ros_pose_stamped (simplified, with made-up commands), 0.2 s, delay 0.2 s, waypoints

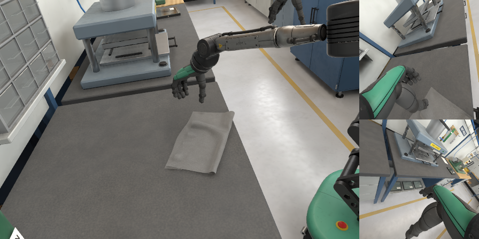R 428 48 379, 0 0 -100, 100 0 0, 96, tips 15 -12 123, 21 106 124, 4 106 125, -13 107 122, -28 104 102. L 546 465 255, 3 0 -100, -100 6 -3, 53, tips 15 -13 124, 21 -81 125, 4 -81 125, -13 -82 121, -27 -84 110. Camera 14 1053 706, 60 -57 -56, -75 -65 -14
right_pose: {position: {x: 0.4278, y: 0.0481, z: 0.3795}, orientation: {x: -0.707, y: -0.707, z: 0.000, w: 0.000}}
right_gripper: {position: 0.0960}
right_thumb: {thumb_x: 0.0149, thumb_y: -0.0120, thumb_z: 0.1231}
right_index: {index_x: 0.0211, index_y: 0.1056, index_z: 0.1242}
right_middle: {middle_x: 0.0039, middle_y: 0.1063, middle_z: 0.1253}
right_ring: {ring_x: -0.0126, ring_y: 0.1067, ring_z: 0.1216}
right_little: {little_x: -0.0282, little_y: 0.1043, little_z: 0.1022}
left_pose: {position: {x: 0.5456, y: 0.4650, z: 0.2554}, orientation: {x: -0.684, y: 0.729, z: -0.012, w: 0.010}}
left_gripper: {position: 0.0535}
left_thumb: {thumb_x: 0.0149, thumb_y: -0.0127, thumb_z: 0.1243}
left_index: {index_x: 0.0210, index_y: -0.0811, index_z: 0.1250}
left_middle: {middle_x: 0.0037, middle_y: -0.0811, middle_z: 0.1251}
left_ring: {ring_x: -0.0130, ring_y: -0.0816, ring_z: 0.1214}
left_little: {little_x: -0.0275, little_y: -0.0840, little_z: 0.1097}

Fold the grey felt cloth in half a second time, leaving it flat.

right_pose: {position: {x: 0.4282, y: 0.0479, z: 0.3793}, orientation: {x: -0.707, y: -0.707, z: 0.000, w: 0.000}}
left_pose: {position: {x: 0.5256, y: 0.4824, z: 0.2537}, orientation: {x: -0.787, y: 0.616, z: -0.006, w: 0.008}}
left_gripper: {position: 0.0681}
left_thumb: {thumb_x: 0.0148, thumb_y: -0.0039, thumb_z: 0.1243}
left_index: {index_x: 0.0210, index_y: -0.0898, index_z: 0.1250}
left_middle: {middle_x: 0.0037, middle_y: -0.0900, middle_z: 0.1251}
left_ring: {ring_x: -0.0122, ring_y: -0.0907, ring_z: 0.1215}
left_little: {little_x: -0.0276, little_y: -0.0913, little_z: 0.1085}
